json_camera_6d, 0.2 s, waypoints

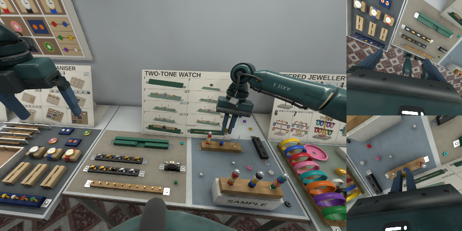R 204 54 514, -7 90 43, -96 -18 22, 11. L -300 -9 328, 0 76 65, 99 -7 9, 110. Base. Camera 493, 0 -77 -64
{"right": {"position": [0.204, 0.054, 0.514], "rotation": [-0.277, 0.398, -0.874, -0.958, -0.184, 0.220], "gripper": 0.011}, "left": {"position": [-0.300, -0.009, 0.328], "rotation": [-0.114, -0.643, 0.757, 0.993, -0.070, 0.090], "gripper": 0.110}, "base": [0.000, 0.000, 0.000]}

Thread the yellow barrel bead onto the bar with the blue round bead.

{"right": {"position": [0.204, 0.073, 0.530], "rotation": [-0.284, 0.395, -0.874, -0.955, -0.199, 0.221], "gripper": 0.009}, "left": {"position": [-0.300, -0.009, 0.328], "rotation": [-0.114, -0.638, 0.762, 0.993, -0.073, 0.087], "gripper": 0.110}, "base": [-0.001, 0.000, 0.000]}
